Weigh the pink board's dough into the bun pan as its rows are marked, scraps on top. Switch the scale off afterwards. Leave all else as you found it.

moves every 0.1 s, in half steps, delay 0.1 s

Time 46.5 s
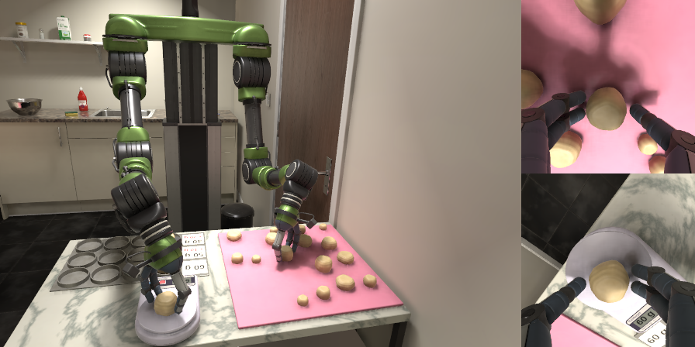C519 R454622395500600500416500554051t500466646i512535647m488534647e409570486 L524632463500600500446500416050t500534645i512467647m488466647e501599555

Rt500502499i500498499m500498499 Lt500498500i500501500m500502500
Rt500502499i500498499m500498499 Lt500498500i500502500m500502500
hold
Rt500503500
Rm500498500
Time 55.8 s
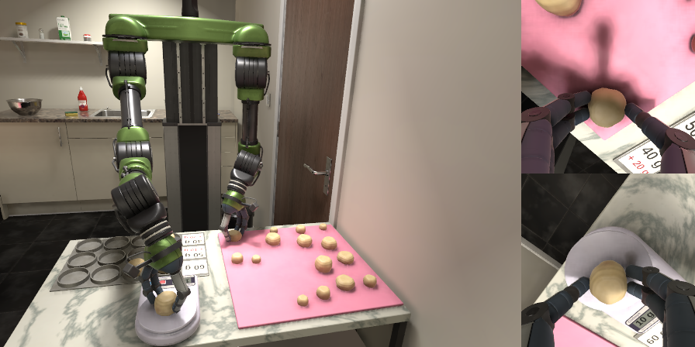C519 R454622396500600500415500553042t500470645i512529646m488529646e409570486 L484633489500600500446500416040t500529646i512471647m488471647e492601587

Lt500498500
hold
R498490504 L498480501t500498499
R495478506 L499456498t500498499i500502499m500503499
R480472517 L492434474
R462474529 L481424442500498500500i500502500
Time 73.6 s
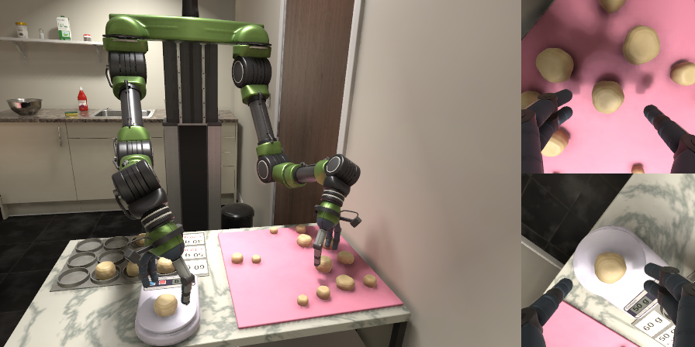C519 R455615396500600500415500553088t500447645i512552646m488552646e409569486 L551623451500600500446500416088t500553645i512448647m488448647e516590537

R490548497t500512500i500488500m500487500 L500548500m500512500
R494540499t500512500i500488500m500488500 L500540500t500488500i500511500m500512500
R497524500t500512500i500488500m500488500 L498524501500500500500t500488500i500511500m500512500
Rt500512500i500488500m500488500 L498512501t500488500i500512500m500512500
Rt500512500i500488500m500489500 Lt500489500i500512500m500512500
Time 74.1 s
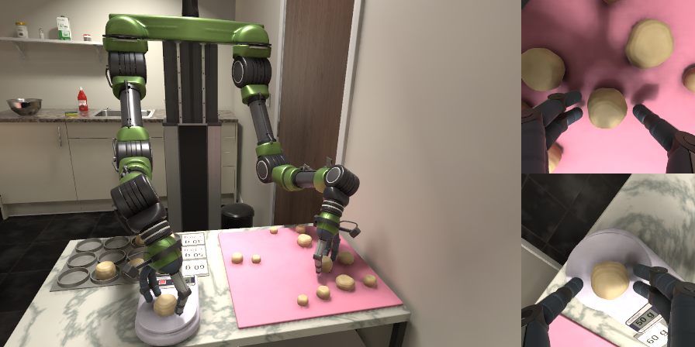C519 R454623395500600500415499553058t500462646i512537647m488537646e409569486 L551631451500600500446500416058t500538645i512461647m488463647e515590538

Rt500502500i500499500m500499500 Lt500495500i500506500m500505500
Rt500503500i500498500m500498500 Lt500496500i500506499m500505500
Ri500499500 Lt500498499i500503499m500502499
Ri500497500m500497500
R498498504
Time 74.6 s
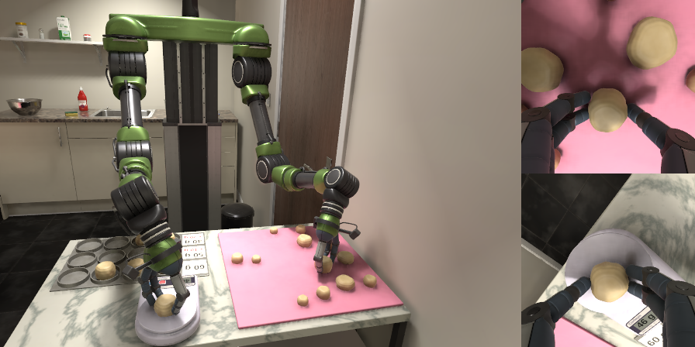C519 R454623395500600500415500553042t500470646i512529647m488530647e409569486 L551632451500600500446500416041t500529646i512471647m488471647e515590538

Lt500498500m500502500
Rt500502500
hold
R498492504 L498484501
R495480506t500503499 L498460501
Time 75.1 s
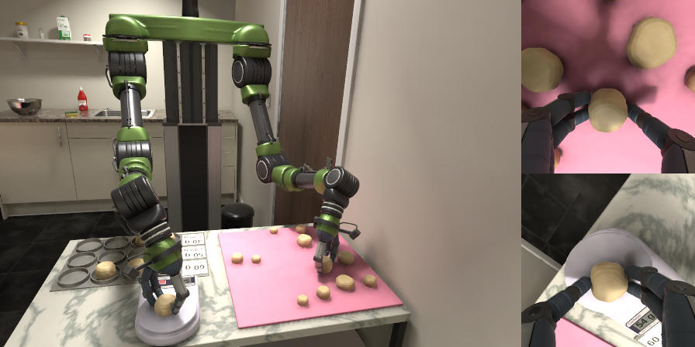C519 R454623395500600500415500553040t500471646i512528647m488529647e409570486 L551632451500600500446500416041t500530645i512471647m488471647e515590538

R487474519m500498499 L481436491
R476474539 L451424476
R467480557i500498500 L420428456500498500500
R457488571m500498500 L397446443
R452494578 L384466435500496500500
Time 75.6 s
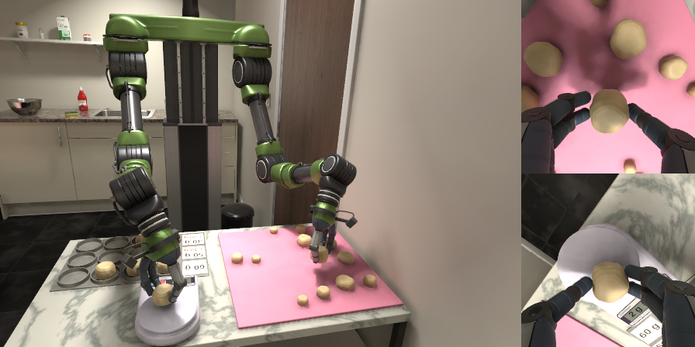C519 R451619400500600500415500553039t500472645i512528647m488528646e407575491 L545621447500600500447500415041t500530646i512471647m488471647e514589535

R449498584 L379482431500496500500
R448498590 L376490431500496500500
R447498591 L376496431498496501500
R445498592502502499500 L376496431498496501500
R445498592 L377498432
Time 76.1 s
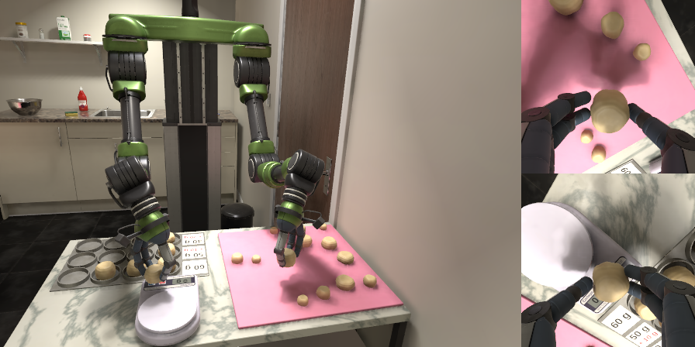C519 R441618417500600499415500553039t500472645i512528647m488528647e400588506 L520617433500600500449501414041t500530646i512471647m488471647e506587527

R446498594 L379498431500496500500
R448500593 L379498431
R447500591 L377498430498496501500
R447502591 L379498431498496501500
R447504591 L377498432498496501500
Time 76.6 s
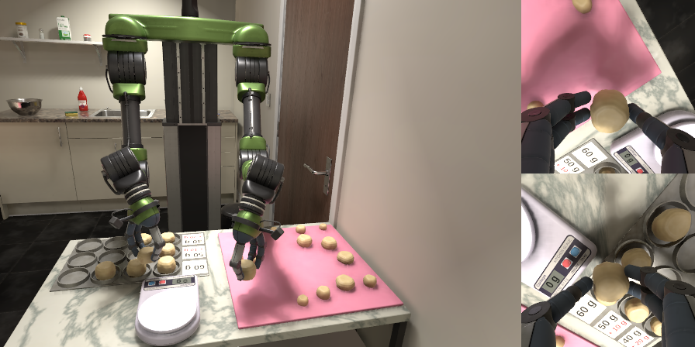C519 R430618437501600500416501554039t500472645i512528647m488528647e393597523 L494617418500600501451501413041t500530646i512471647m488471647e496581517

R449508592 L377496432497496500500
R450518589 L379496431497496500500
R454532581 L381496432
R464546564 L391502439
R477556540 L404508447
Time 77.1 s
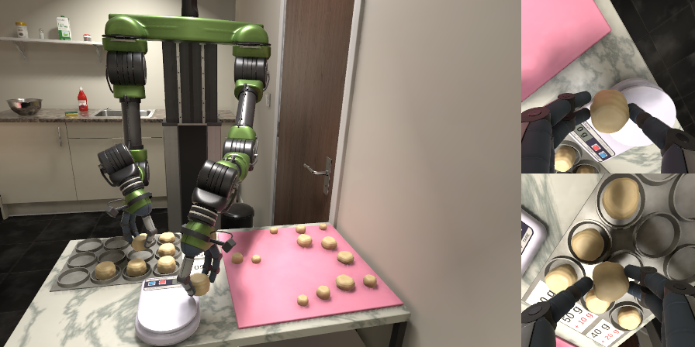C519 R420621455501600500416501554039t500472645i512528647m488528647e387601542 L468617403500600501454501411041t500530646i512471647m488471647e485568505

R491554521 L430520463
R497544510 L461530479
R501530504 L485532493
hold
hold
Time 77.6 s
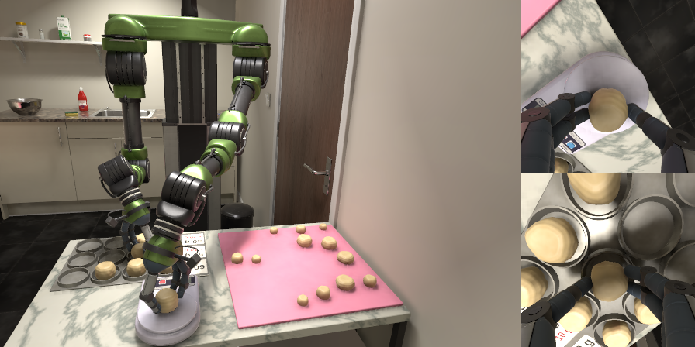C519 R416632460500600500416500554039t500472645i512528647m488528647e384602551 L454622395500600500454500411041t500530646i512471647m488471647e477554496

hold
hold
hold
hold
L503498505
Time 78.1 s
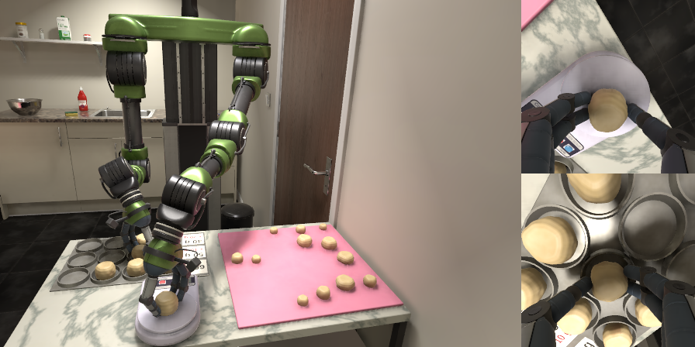C519 R417632460500600500416500554038t500472645i512527647m488528647e384602551 L454623395500600500454500411041t500530646i512471647m488471647e477554496

hold
L503496505
hold
hold
hold
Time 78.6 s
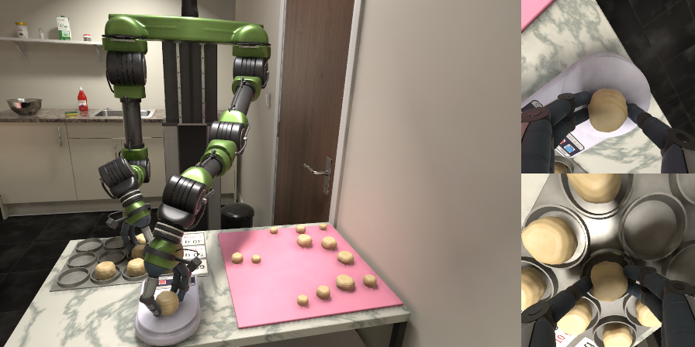C519 R417632460500600500416500554038t500472645i512527647m488528647e384602551 L455623395500600500454500411041t500530646i512471647m488471647e478554496

L501498504
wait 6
Rt500499500i500502500m500501500 Lt500501500i500499500m500499500
R501494502t500488501i500512501m500511501 L502490503t500510501i500489501m500489501
R501482502t500478500i500522500m500521500 L503470505t500520500i500480500m500480500
R501464502t500476500i500524500m500522500 L513450508t500521500i500480500m500479500
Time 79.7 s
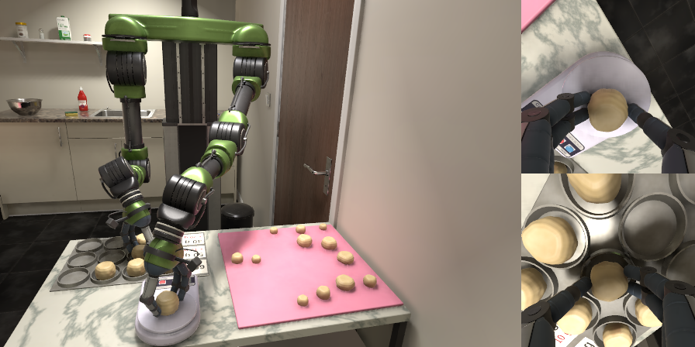C519 R417632460500600500416500554041t500471645i512528647m488530647e384602551 L455622395500600500454500411046t500532646i512468647m488469647e478554496

R507444493 L541448520i500486499
R513430481 L575456530m500493499
R525430463 L605474541502502499500
R536438448 L620486545
R543452436 L627496548501504502500
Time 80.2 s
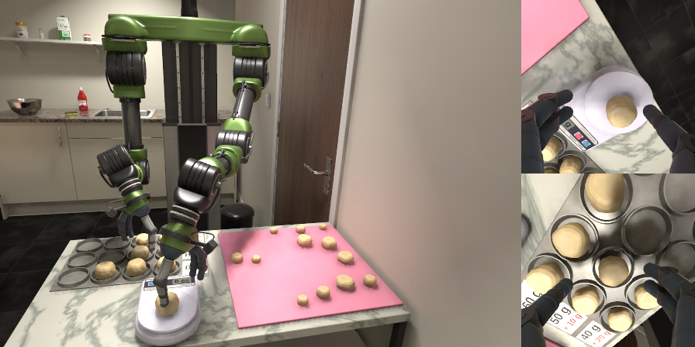C519 R418622457501600500416500554087t500447646i512551647m488552647e386601544 L465614399500600499454500411087t500553646i512449647m488449647e483563501

R546462426 L628498547500504500500
R548472422 L627498548500504500500
R550480421 L627498548500504500500
R550486421 L627500548502504499500
R550490421 L627498548502504499500
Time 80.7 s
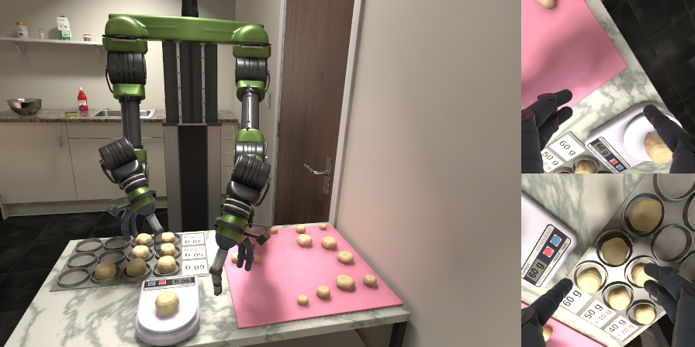C519 R428614442500600501416500554088t500447645i512552647m488552647e392597525 L491613408500600500451499413087t500553646i512448647m488448647e495573509

R550494421 L627498548502504499500
R549496420 L627498548500504500500
R549496420 L627500548500504500500
R550496418 L625498549500504500500
R551498420 L625498549
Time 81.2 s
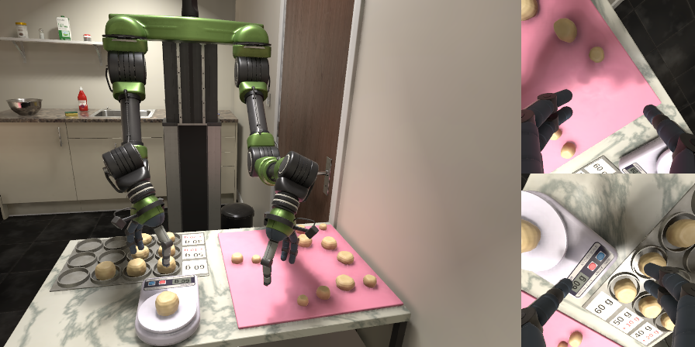C519 R438613424500600501416500554088t500447645i512552647m488552647e398590509 L518613417500600500449500414087t500553646i512448647m488448647e507577515

R550498421 L625500549500504500500
R548498422497498500500 L627504548
R545498425 L624508548
R544498430 L617520545
R538500436 L606532540
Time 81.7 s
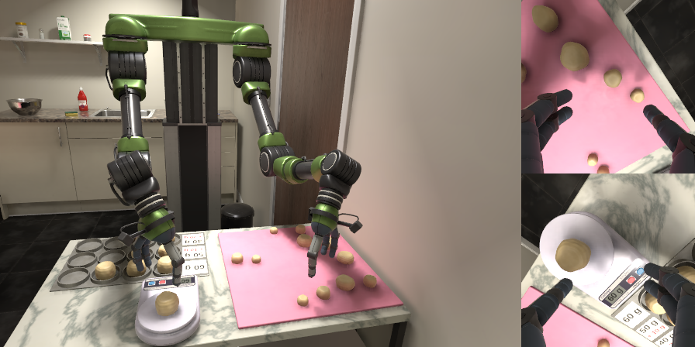C519 R448613407500600501416500553088t500447645i512552647m488552647e405579495 L545614427500600500447499415087t500553646i512448647m488448647e519577519

R530504449 L579542533
R522508462 L552546522
R512506479 L524534513
hold
L500504503
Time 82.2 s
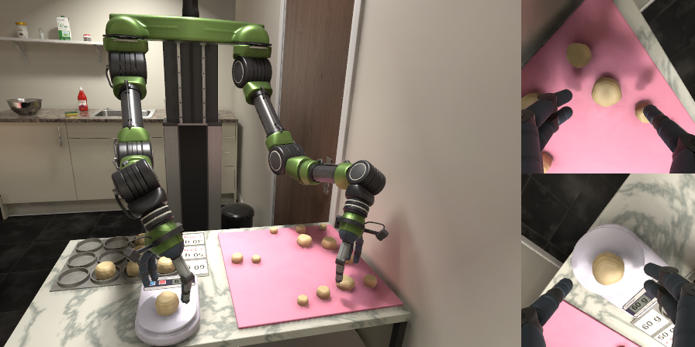C519 R455614396500600500415500553088t500447645i512552647m488552647e409570486 L562623432499600500447500415087t500553646i512448647m488448647e526576521

hold
R497498502
hold
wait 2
L496496501
hold
